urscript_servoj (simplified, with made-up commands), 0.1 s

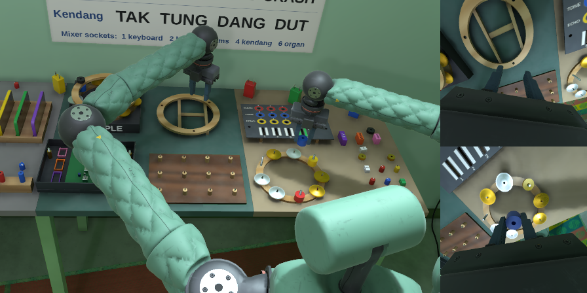R joints 102 26 -93 100 -79 90 -97, 744 28 135, 0 0 -100, -15 -99 0, 30. L joints 105 50 -98 85 99 -94 10, 877 380 156, 0 0 -100, -41 -91 0, 44. Torso joints 512. Base. Camera -487 271 1166, 74 1 -67, 10 -99 10
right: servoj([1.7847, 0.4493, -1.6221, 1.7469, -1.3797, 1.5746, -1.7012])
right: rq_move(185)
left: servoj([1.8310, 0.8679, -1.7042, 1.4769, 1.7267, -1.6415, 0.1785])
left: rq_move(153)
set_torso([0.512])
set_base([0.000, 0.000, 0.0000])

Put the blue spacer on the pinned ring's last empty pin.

right: servoj([1.7842, 0.3540, -1.6209, 1.6979, -1.3789, 1.5656, -1.6303])
right: rq_move(204)
set_base([0.000, 0.000, -0.0001])
